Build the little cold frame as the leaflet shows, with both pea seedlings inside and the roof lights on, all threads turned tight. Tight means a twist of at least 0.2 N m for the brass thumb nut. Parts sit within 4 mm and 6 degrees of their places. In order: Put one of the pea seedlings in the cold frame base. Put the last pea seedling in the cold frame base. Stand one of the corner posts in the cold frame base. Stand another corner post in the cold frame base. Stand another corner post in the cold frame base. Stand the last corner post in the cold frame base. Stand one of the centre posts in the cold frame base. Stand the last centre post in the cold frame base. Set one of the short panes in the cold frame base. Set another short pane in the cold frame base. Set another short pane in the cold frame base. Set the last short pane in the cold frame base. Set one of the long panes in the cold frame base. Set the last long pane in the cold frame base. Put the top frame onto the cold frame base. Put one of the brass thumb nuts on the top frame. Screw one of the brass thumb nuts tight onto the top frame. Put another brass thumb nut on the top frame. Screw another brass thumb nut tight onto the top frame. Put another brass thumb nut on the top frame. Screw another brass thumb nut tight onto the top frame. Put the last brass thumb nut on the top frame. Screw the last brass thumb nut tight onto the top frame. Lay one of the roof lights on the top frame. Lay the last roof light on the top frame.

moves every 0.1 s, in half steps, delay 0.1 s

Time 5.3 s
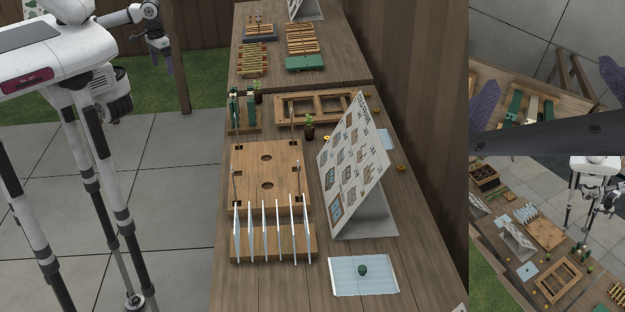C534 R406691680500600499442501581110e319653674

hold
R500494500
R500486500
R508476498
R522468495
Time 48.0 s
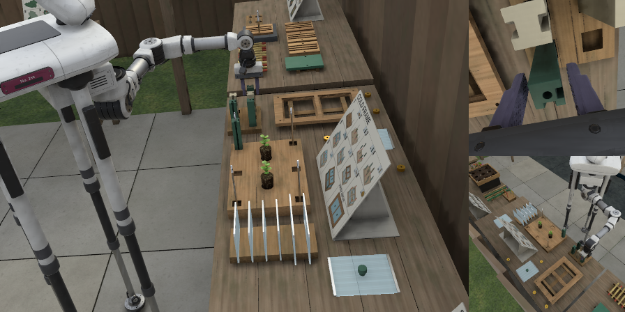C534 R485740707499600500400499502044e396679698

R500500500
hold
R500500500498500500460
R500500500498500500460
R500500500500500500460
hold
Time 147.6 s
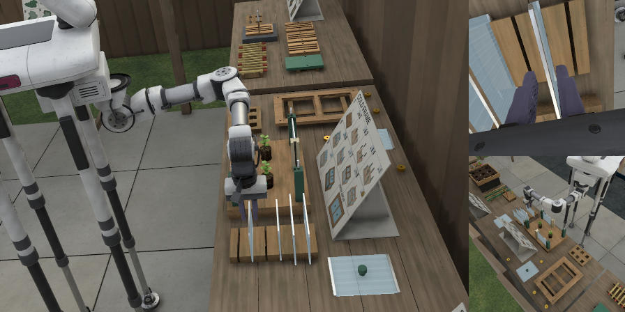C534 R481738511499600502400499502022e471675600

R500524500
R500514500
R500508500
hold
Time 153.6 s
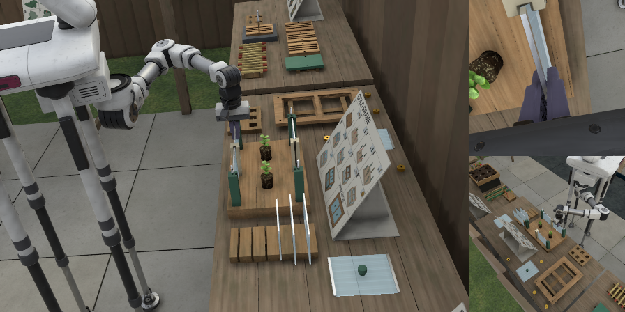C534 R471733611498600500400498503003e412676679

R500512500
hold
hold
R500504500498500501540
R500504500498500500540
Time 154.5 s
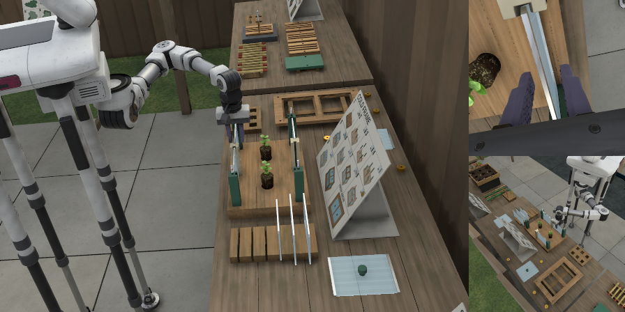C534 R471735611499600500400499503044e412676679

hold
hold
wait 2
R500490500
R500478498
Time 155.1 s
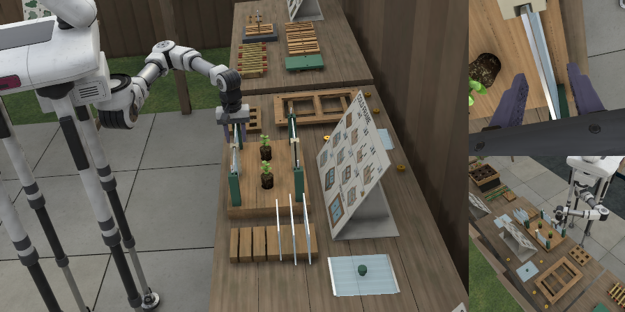C534 R471734611499600500400499503044e412676679

R501456494
R506440485
R512434460
R519442433
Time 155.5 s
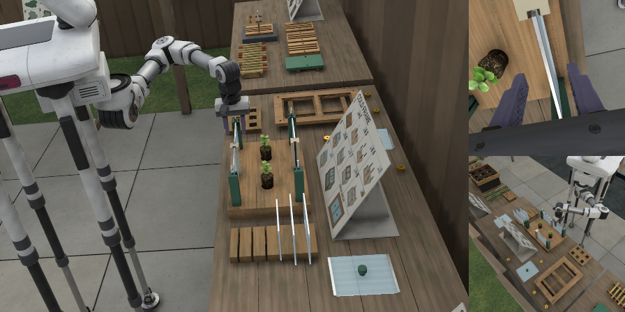C534 R472722607499600500400499503044e416670676

R527464410
R530486398
R532500392498500500500
R532502392
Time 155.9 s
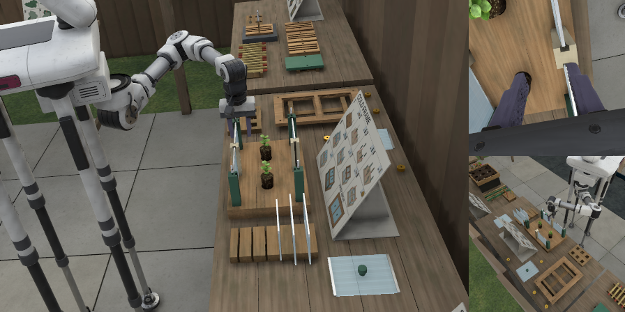C534 R479718583499600500400499503044e434664664

R532502392
R532502392
R534502391
R534502391
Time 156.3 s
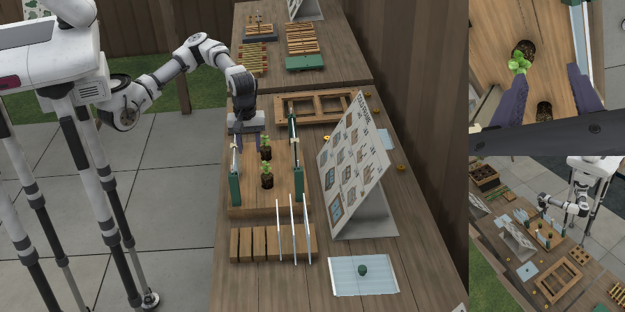C534 R485718563498600500400498503044e451662646

R532502392
R532502392499500498500
R534500393
R534500393
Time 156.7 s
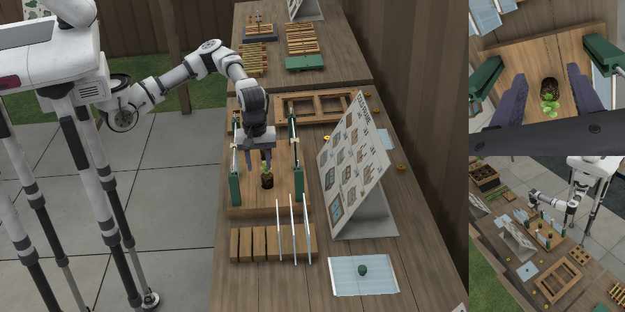C534 R492719540499600500400499502044e463662625

R534502393
R533506395
R528516406
R524530422
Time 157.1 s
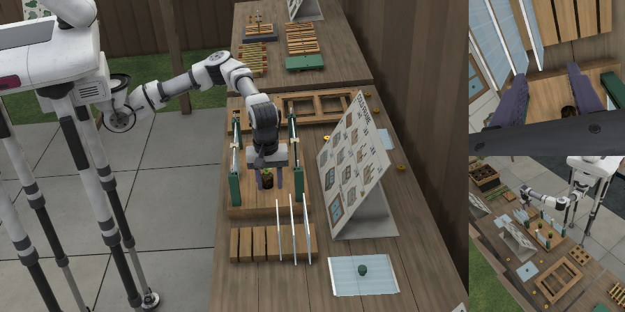C534 R498720518499600500400499502044e468664602

R517540451499500498500
R510544476
R504532493
R502518499
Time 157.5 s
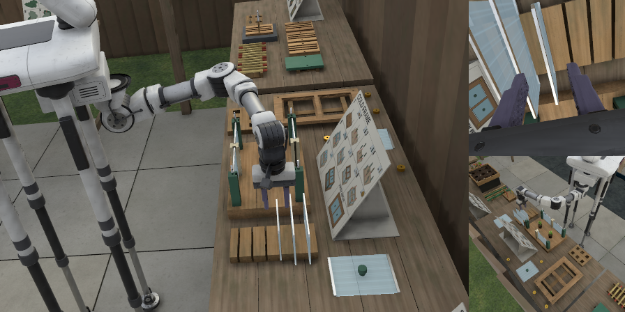C534 R501729510500600500400500502044e470668595

hold
R500502502
hold
hold
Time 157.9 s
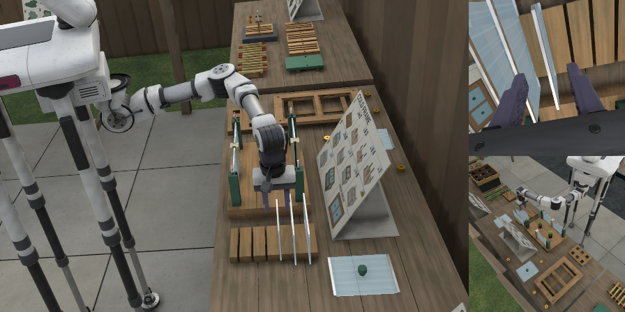C534 R501729511500600500400500502044e470669595

R500506500500500500478
R500514500502500500500
R500528500
R501538502502500500500
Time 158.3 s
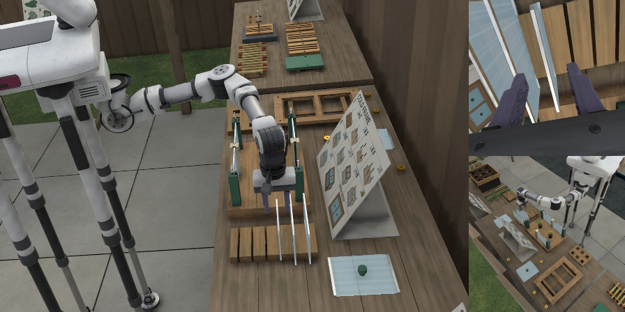C534 R501732511500600501400500502044e470670595

R501544502
R500542500
R498534500
R500526500
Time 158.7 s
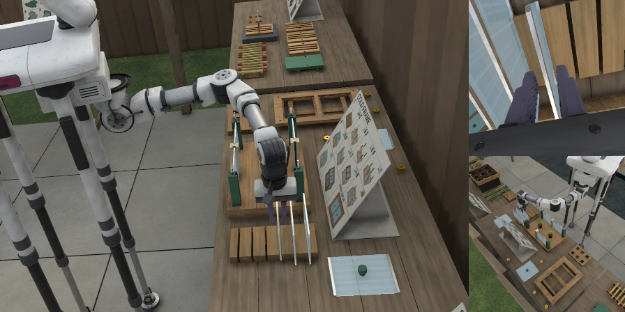C534 R501741511500600501400500503022e471674595

R500516500
R500508500
hold
hold
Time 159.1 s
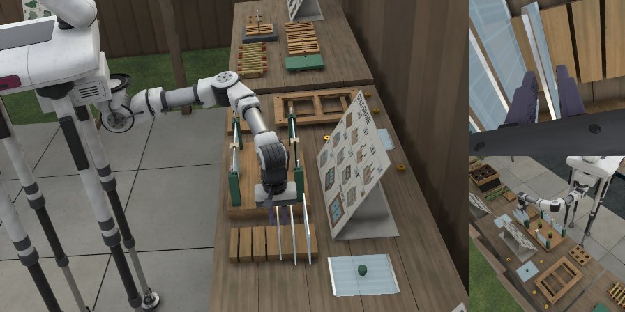C534 R501743511500600501400500503022e471675595

R500500500501500502478
hold
R500500500500500500500
hold
hold
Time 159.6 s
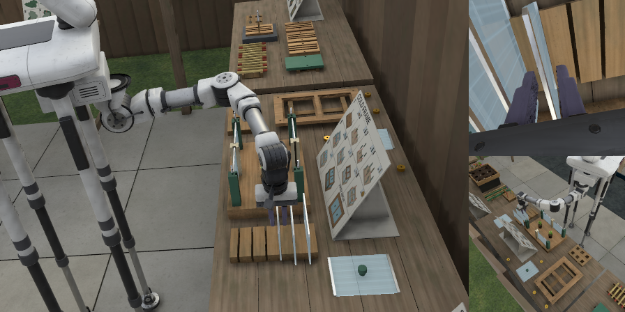C534 R501743511499600502400499502019e471675594

hold
hold
hold
R500492500
R500482500
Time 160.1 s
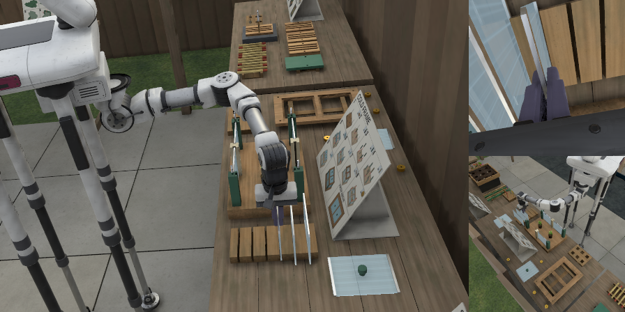C534 R501743511499600502400499502003e471675594

R500460502
R501440504
R503420511
R505410520
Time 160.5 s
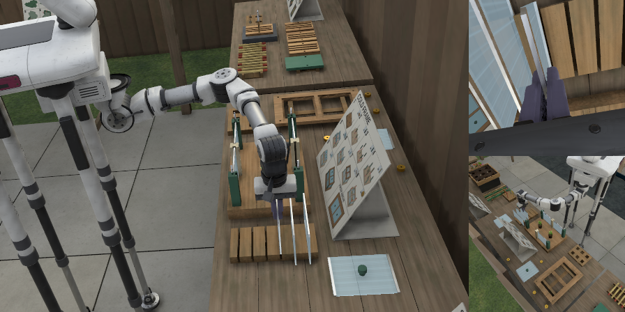C534 R501733512499600502400499502003e470669596

R511406532
R512406540e489462528
R517412554
R521422565500500500500
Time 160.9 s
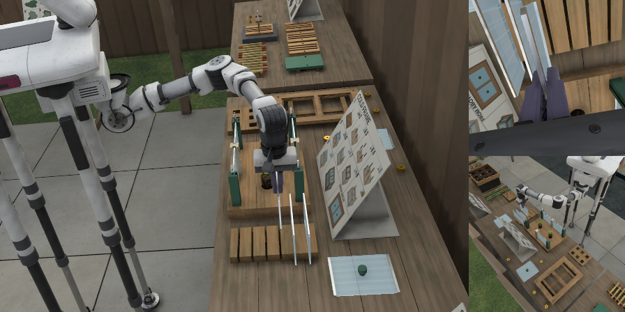C534 R503713519499600501400499503003e467660602

R524434574
R526442583
R527452587500500500500
R528460592
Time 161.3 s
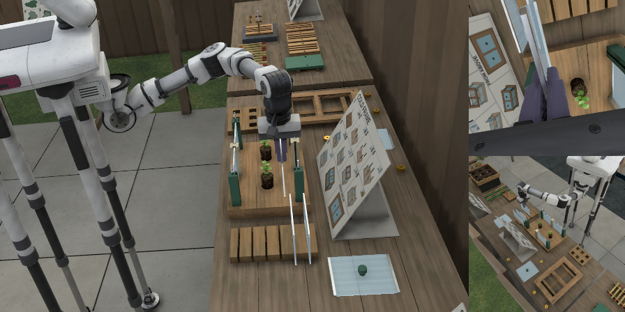C534 R509698538499600500400499502003e464655613

R530468594
R531472595500500500500
R530478592
R527490587
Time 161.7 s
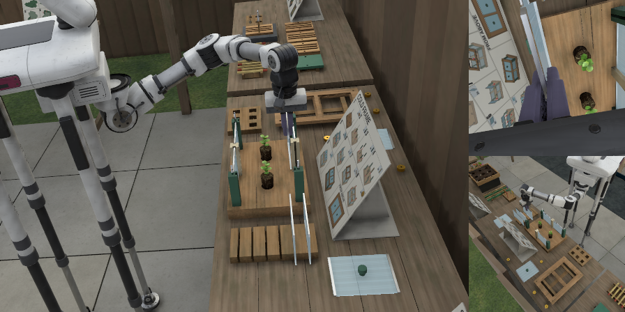C534 R515692555499600500400499503003e460653625

R523516572
R518540552500500498500
R511550530
R505544514
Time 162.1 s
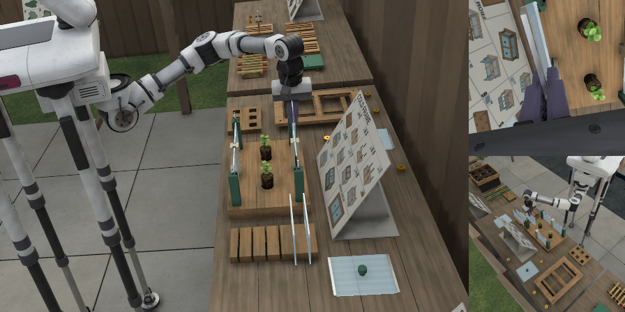C534 R519697569500600500400500503003e458657633

R501530504
R500514502
hold
hold
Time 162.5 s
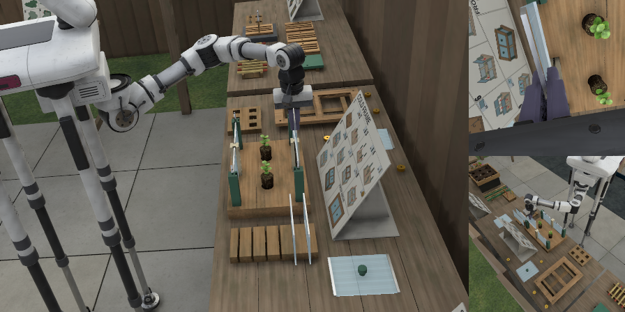C534 R520702570500600500400500503003e458659634

hold
R502504499500500502500
R503508497501500504500
R502518499501500504500
R500524500501500502500
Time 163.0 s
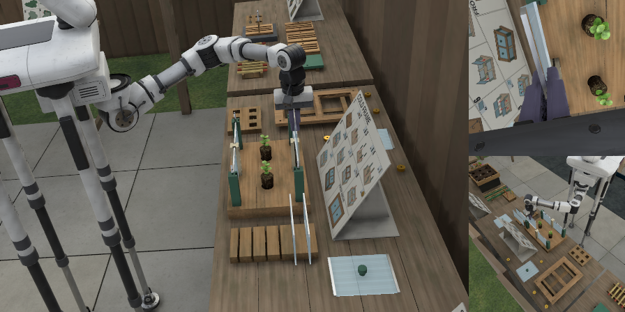C534 R520703570498600500400498503003e459660633

R500528500
R500530500
R500540500
R500552500
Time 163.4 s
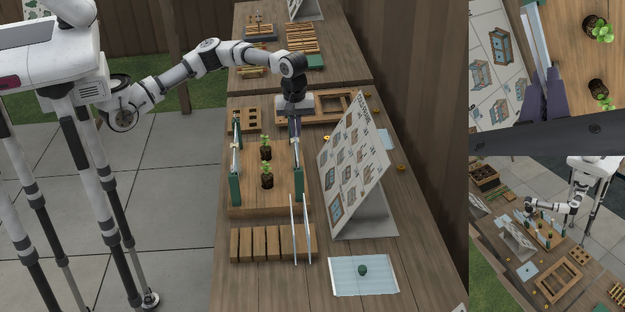C534 R520710570498600501400498503003e459663634

R500566500
R500574498
R500572500
R500564500
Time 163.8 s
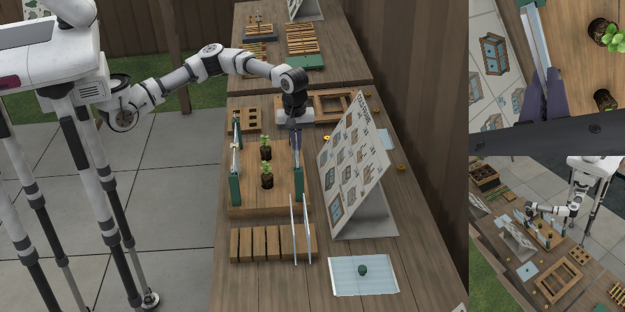C534 R520724570497600501400497503003e460670635

R500550500
R500536500
R500522500
R500512500
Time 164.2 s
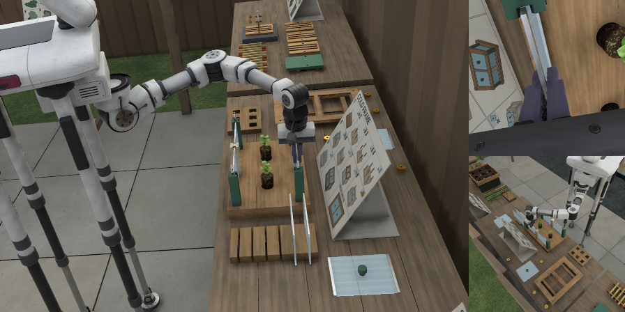C534 R520734570498600501400497503003e460674636

hold
hold
R502504500500500500540
R502504500500500500540
R500504500500500500540
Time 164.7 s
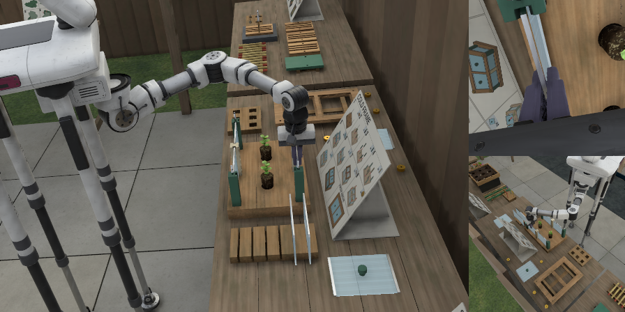C534 R520735570498600501400498503010e461674636

R500502500498500500534
hold
R500498500500500500500
R500500500
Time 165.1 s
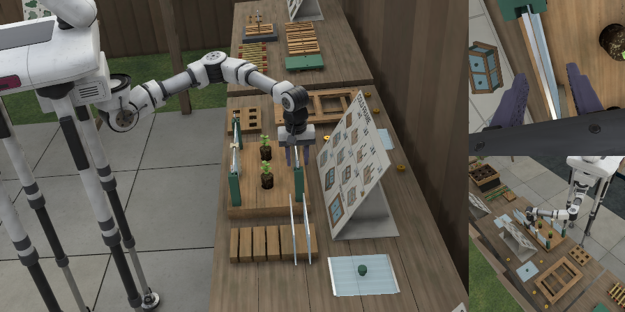C534 R520735570498600501400498503044e460674636

hold
hold
hold
hold
R500490500
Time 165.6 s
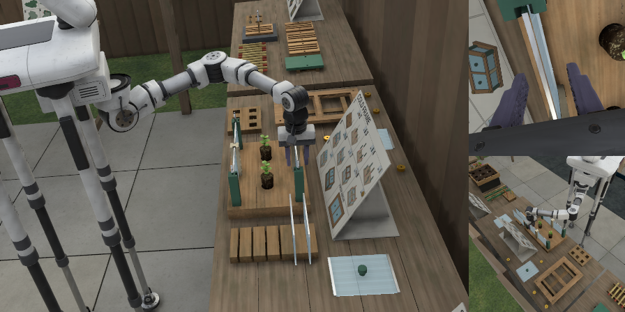C534 R520735570498600501400498503044e460674636

R500478500
R499458496
R499440489
R495426470
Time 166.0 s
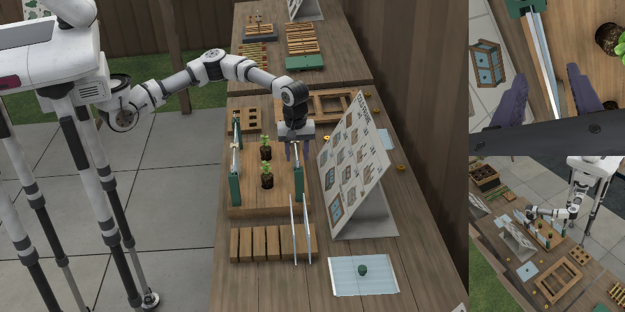C534 R520727569498600501400498503044e460670635

R491422448
R487440422
R485462405
R486486395498500500500
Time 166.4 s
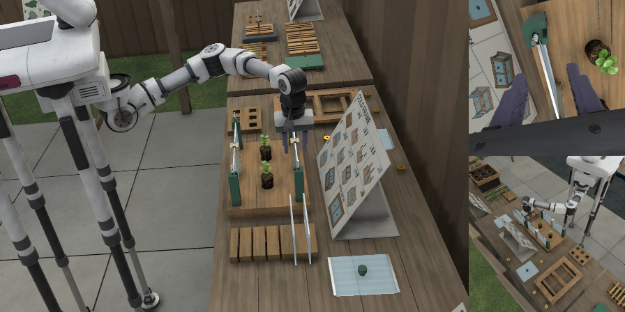C534 R517714554498600501400498503044e463664624

R484498393499500498500
R484504393
R482504392
R484510393
